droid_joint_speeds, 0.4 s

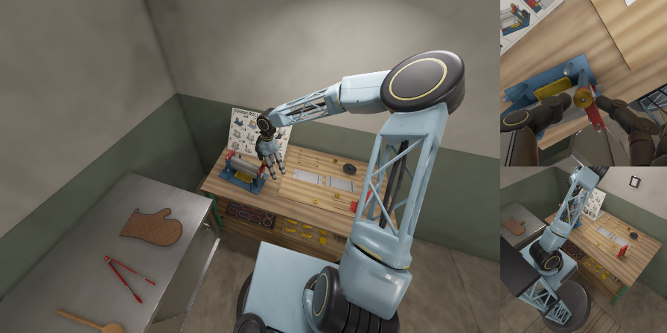R joints 8 46 53 107 -47 51 -163, 616 335 1057, 1 -1 -100, -64 -77 0, 34, tips 0 -30 176, 30 125 157, 0 28 178, -30 124 157. Torso joints 631. Base. Head 17 52. Camera 12 249 1774, 59 17 -79, 29 -96 1

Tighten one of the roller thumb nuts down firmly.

[0.00, 0.00, 0.00, 0.00, 0.00, 0.00, 0.00, 0.80, 0.000, 0.007, 0.000, 0.000, 0.000, 0.000, 0.000, -0.008, 0.000, 0.000, 0.000, 0.000, 0.000, 0.000, 0.000, 0.000, 0.00, 0.00]
